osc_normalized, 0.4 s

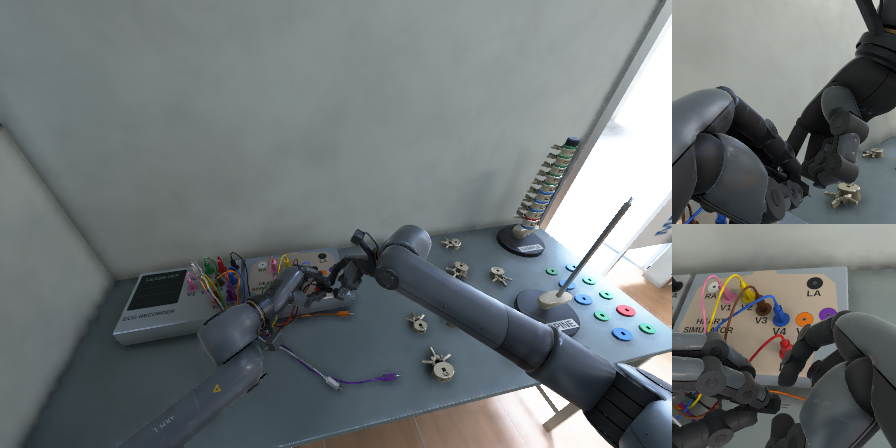R 557 22 152, -35 61 -71, 92 9 -37, 11, tips 17 27 107, 26 65 108, 6 44 68, -13 42 60. L 546 46 171, 37 -67 -64, -80 11 -59, 2, tips 17 -38 122, 25 -59 125, 6 -55 123, -13 -42 56. Base. Camera 137 3 667, 80 2 -61, 3 -100 0

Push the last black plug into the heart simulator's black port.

[0.036, -0.066, 0.027, 0.000, 0.000, 0.000, 0.78, 0.006, -0.003, 0.000, -0.002, -0.010, 0.003, 0.000, -0.004, 0.025, 0.002, -0.013, 0.032, 0.000, 0.000, 0.000, 0.000, 0.000, 0.000, 1.00, 0.000, 0.000, 0.000, 0.000, 0.000, 0.000, 0.000, 0.000, 0.000, 0.000, 0.000, 0.000, 0.000, 0.000, 0.000]
